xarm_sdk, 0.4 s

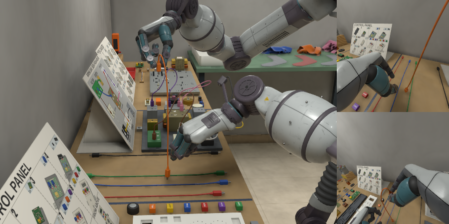R 638 37 339, -12 70 -71, 98 17 0, 0, tips 22 44 153, 24 72 156, 9 55 82. L 577 169 109, 37 -36 -86, -77 -64 -6, 11, tips 21 -36 154, 24 -81 155, 9 -54 93. Base. Camera 658 1147 582, -4 -94 -34, -100 5 0
right.set_servo_cartesian([637.9, 36.6, 338.5, 179.8, -45.1, 100.1])
right.set_gripper_position(0)
right.move_thumb(22.4, 43.7, 153.1)
right.move_index(24.1, 71.7, 155.7)
right.move_middle(8.7, 55.1, 82.0)
left.set_servo_cartesian([577.1, 168.7, 109.3, -175.9, -30.9, -52.3])
left.set_gripper_position(81)
left.move_thumb(21.4, -35.9, 153.7)
left.move_index(23.5, -81.0, 154.9)
left.move_middle(8.8, -54.1, 92.9)
base.move(0.0, 0.0, 0.0)

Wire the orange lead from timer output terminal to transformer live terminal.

right.set_servo_cartesian([638.4, 36.3, 337.8, 179.9, -45.1, 100.0])
right.move_thumb(23.5, 49.8, 152.1)
right.move_index(25.1, 64.9, 154.6)
right.move_middle(8.7, 55.0, 82.1)
left.set_servo_cartesian([581.1, 140.1, 89.8, -174.1, -30.1, -48.0])
left.move_thumb(21.2, -35.0, 153.7)
left.move_index(23.2, -80.9, 155.1)
left.move_middle(8.5, -54.2, 92.4)
base.move(0.1, 0.0, 0.0)
